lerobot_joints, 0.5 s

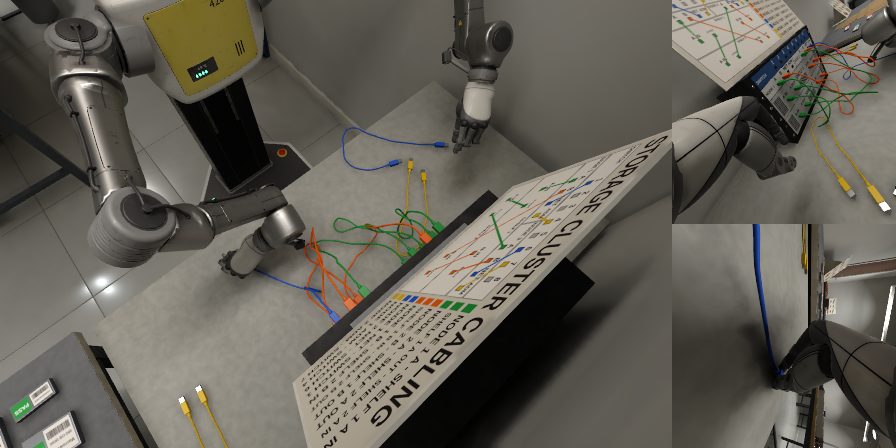R joints 86 36 -120 112 95 -96 142, 432 -265 15, -66 -28 -70, 39 -92 0, 2, tips 16 36 136, 17 61 137, 7 47 80, -11 43 71. L joints 96 85 -131 105 21 18 67, 623 349 192, 14 -21 -97, -66 71 -25, 11, tips 15 -31 134, 16 -70 135, 7 -47 80, -11 -43 71. Torso joints 695. Base. Camera 830 -220 941, -29 24 -93, 65 76 -1
{"right_j1.pos": 85.7, "right_j2.pos": 35.8, "right_j3.pos": -120.1, "right_j4.pos": 111.9, "right_j5.pos": 94.7, "right_j6.pos": -96.5, "right_j7.pos": 142.4, "right_grip.pos": 2, "right_thumb_x.pos": 16.0, "right_thumb_y.pos": 36.2, "right_thumb_z.pos": 136.4, "right_index_x.pos": 17.0, "right_index_y.pos": 61.2, "right_index_z.pos": 137.0, "right_middle_x.pos": 7.1, "right_middle_y.pos": 46.8, "right_middle_z.pos": 79.9, "right_ring_x.pos": -10.7, "right_ring_y.pos": 43.3, "right_ring_z.pos": 70.7, "left_j1.pos": 96.2, "left_j2.pos": 85.4, "left_j3.pos": -131.5, "left_j4.pos": 104.8, "left_j5.pos": 21.1, "left_j6.pos": 18.3, "left_j7.pos": 67.3, "left_grip.pos": 11, "left_thumb_x.pos": 15.3, "left_thumb_y.pos": -31.0, "left_thumb_z.pos": 134.2, "left_index_x.pos": 16.4, "left_index_y.pos": -70.2, "left_index_z.pos": 135.4, "left_middle_x.pos": 6.7, "left_middle_y.pos": -47.0, "left_middle_z.pos": 79.9, "left_ring_x.pos": -10.7, "left_ring_y.pos": -43.3, "left_ring_z.pos": 71.4, "t1.pos": 695.1, "forward.pos": 0.0, "left.pos": 0.0, "turn_left.pos": 0.0}

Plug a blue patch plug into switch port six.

{"right_j1.pos": 86.8, "right_j2.pos": 36.7, "right_j3.pos": -119.9, "right_j4.pos": 113.4, "right_j5.pos": 95.2, "right_j6.pos": -96.8, "right_j7.pos": 142.9, "right_grip.pos": 0, "right_thumb_x.pos": 20.3, "right_thumb_y.pos": 72.0, "right_thumb_z.pos": 122.0, "right_index_x.pos": 23.0, "right_index_y.pos": 29.2, "right_index_z.pos": 122.0, "right_middle_x.pos": 7.2, "right_middle_y.pos": 46.9, "right_middle_z.pos": 73.3, "right_ring_x.pos": -10.7, "right_ring_y.pos": 43.4, "right_ring_z.pos": 65.4, "left_j1.pos": 96.3, "left_j2.pos": 85.5, "left_j3.pos": -131.6, "left_j4.pos": 104.9, "left_j5.pos": 21.0, "left_j6.pos": 18.4, "left_j7.pos": 67.4, "left_grip.pos": 11, "left_thumb_x.pos": 15.0, "left_thumb_y.pos": -31.2, "left_thumb_z.pos": 134.2, "left_index_x.pos": 16.5, "left_index_y.pos": -69.8, "left_index_z.pos": 136.1, "left_middle_x.pos": 6.8, "left_middle_y.pos": -47.1, "left_middle_z.pos": 79.3, "left_ring_x.pos": -10.8, "left_ring_y.pos": -43.0, "left_ring_z.pos": 70.8, "t1.pos": 694.7, "forward.pos": 0.0, "left.pos": 0.0, "turn_left.pos": 0.0}
